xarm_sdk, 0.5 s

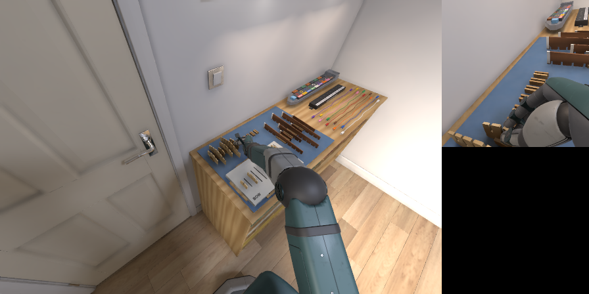R 452 682 872, -20 72 -66, 98 15 -13, 0, tips 15 41 125, 21 56 125, 4 56 126. Base. Head 52 49. Camera -12 234 1562, 41 52 -75, 78 -62 0
arm.set_servo_cartesian([452.4, 682.3, 871.6, -168.5, -47.5, 90.3])
arm.set_gripper_position(2)
arm.move_thumb(15.4, 40.8, 124.7)
arm.move_index(20.7, 56.2, 125.3)
arm.move_middle(4.4, 55.7, 125.6)
base.move(0.0, 0.0, 0.0)
head.move(51.5, 48.6)

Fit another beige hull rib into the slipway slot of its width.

arm.set_servo_cartesian([454.5, 671.1, 911.3, -168.8, -47.3, 90.2])
arm.set_gripper_position(0)
arm.move_thumb(15.4, 48.8, 121.7)
arm.move_index(21.0, 50.8, 123.5)
arm.move_middle(4.4, 52.2, 123.6)
